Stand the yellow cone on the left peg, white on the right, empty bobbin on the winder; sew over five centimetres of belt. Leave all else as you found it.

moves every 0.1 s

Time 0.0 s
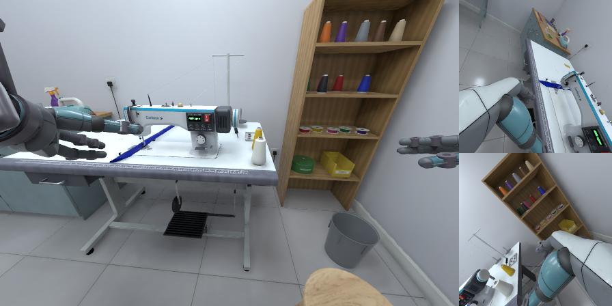C526 R610542328421530554558508581119t521486652i530630654m506630655e648626223 L434537334540544581588458479119t521513652i530370654m506370654e349556242 E486526

hold
R500499500 L500499500
R500496500e502495497 L500496500e501498500
R500492499e503490494 L500492499e502496500
R500488499e503485492 L500488499e502492498
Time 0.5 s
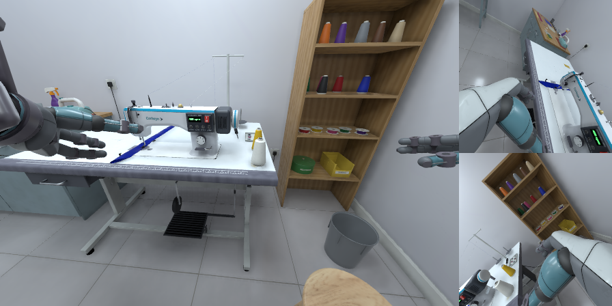C526 R610542328421530554558508581119t521486652i530630654m506630655e649625222 L434537334540544581588458479119t521513652i530370654m506370654e350556243 E486526

R500486499e502483493 L500486499e502489497
R500483499e502480493 L500482499e503485496
R500480499e503477493 L501479499e503481496
R500477500e504474493 L501476500e503478495
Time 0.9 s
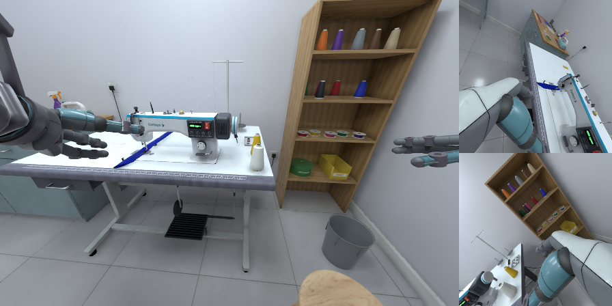C526 R610543331421530554558508581119t521486652i530630654m506630655e650625222 L433538336540544581588458479119t521513652i530370654m506370654e350559244 E486526

R501474500e505472494 L500474500501500500500e503476495
R501471500501500500500e506470496 L500472500e503476496
R500473500e505472497 L500474500e503477497
R500478500e503475496 L500477500e503478496
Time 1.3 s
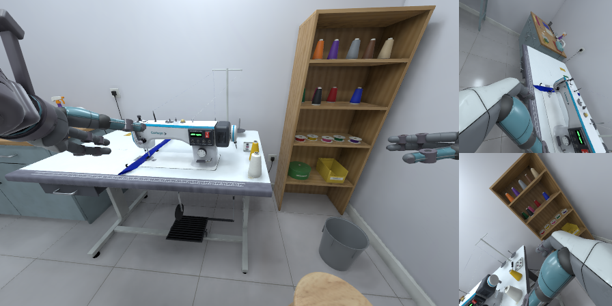C526 R609543334421529554558507581119t521486652i530630654m506630655e651624224 L433537340540543581588458479119t521513652i530370654m506370654e350560246 E486526

R500480500e501477496 L500480500e502479495
R500479500e501477496 L500479500e502479495
R500479500e502476497 L500478500e502478496
R500480500e502478497 L500480500e502479496
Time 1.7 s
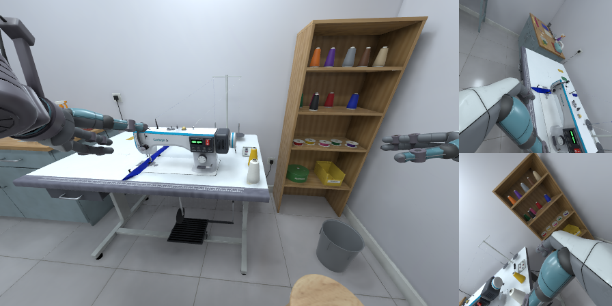C526 R608544337421529554558507581119t521486652i530630654m506630655e651625226 L432538343540543581588458479119t521513652i530370654m506370654e351561248 E486526

R500480500e502478498 L500480500e502480497
R498497499 L499494498e500497501
hold
hold
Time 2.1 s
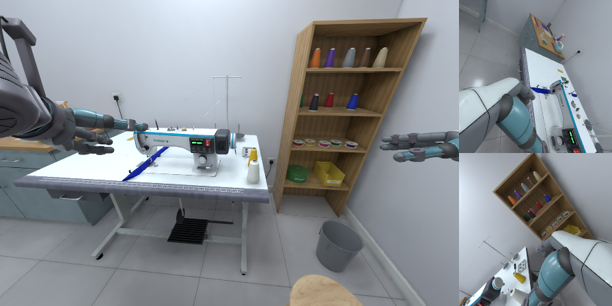C526 R608544337421529554558507581119t521486652i530630654m506630655e651624226 L432538343540543581588458479119t521514652i530370654m506370654e351561248 E486526

R501501500
hold
R500498500 L500498499
R500495499e501495498 L500495499e501498500
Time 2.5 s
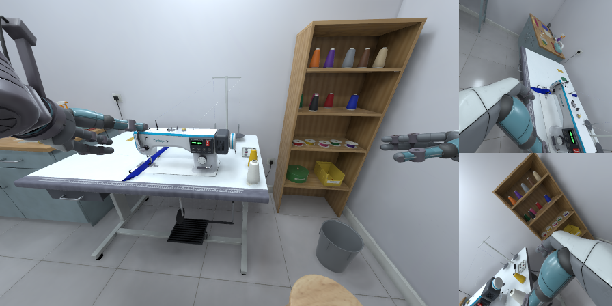C526 R608544337421529554558507581119t521486652i530630654m506630655e651624226 L432538343540543581588458479119t521514652i530370654m506370654e351561248 E486526

R500491499e502489495 L500490499e502494499
R499486498e503483494 L499485498e502489498
R497498497 L497498496e500499500 B500500500
hold
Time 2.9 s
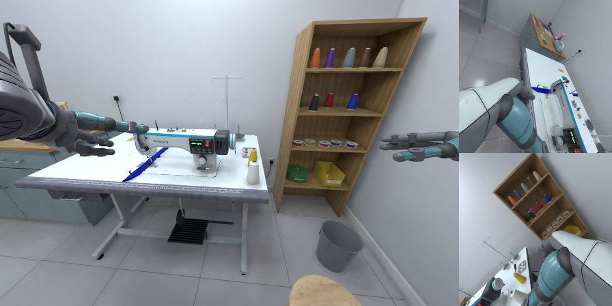C526 R608545337421529554558508581119t521486652i530630654m506630655e651624225 L432539344540544581588458479119t521514652i530370654m506370654e350563247 E486526

hold
R498498498
hold
Re498502503
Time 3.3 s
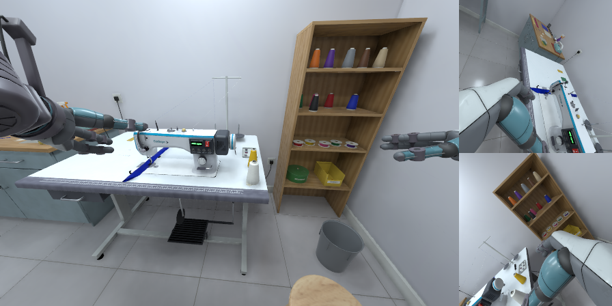C526 R608544337421529554558508581119t521486652i530630654m506630655e651624226 L432538343540544581588458479119t521514652i530370654m506370654e350562247 E486526

Re494506508
Re491509512
Re492509513
hold
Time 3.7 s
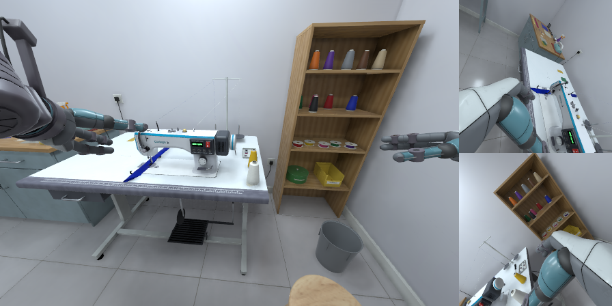C526 R608544338421529554558507581119t521486652i530630654m506630655e648627230 L432539343540543581588458479119t521514652i530370654m506370654e351562248 E486526

hold
R499499499
hold
R500500500
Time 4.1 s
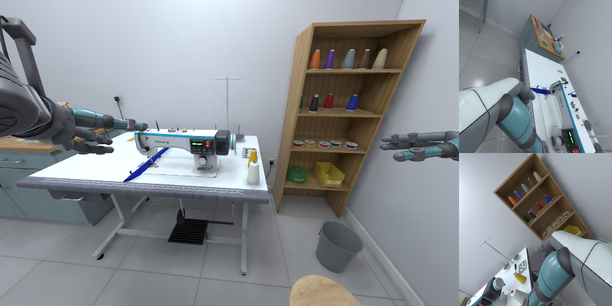C526 R608544338421529554558507581119t521486652i530630654m506630655e648627231 L432538343540543581588458479119t521514652i530370654m506370654e351562248 E486526

R501497500e502496498 L501497500
R500492500e504490494 L501492500e502495500
R500487499e505484493 L500486499e502491499
R500483499e504480493 L500483499e502486498
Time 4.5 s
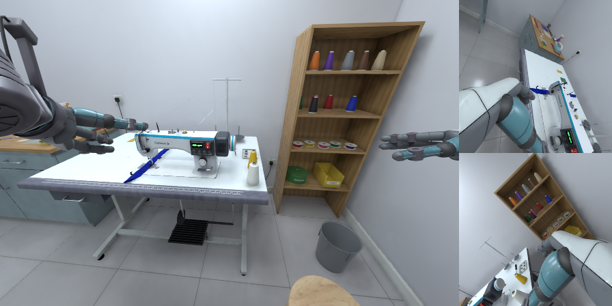C526 R608544338421529554558507581119t521486652i530630654m506630655e649626230 L432538344540543581588458479119t521514652i530370654m506370654e351563249 E486526

R500480499e504477493 L500479499e502482497
R500476500e505473494 L500476500501500500500e502478497
R500501500500500500500 L500501500500500500500e499502500
Le500495501
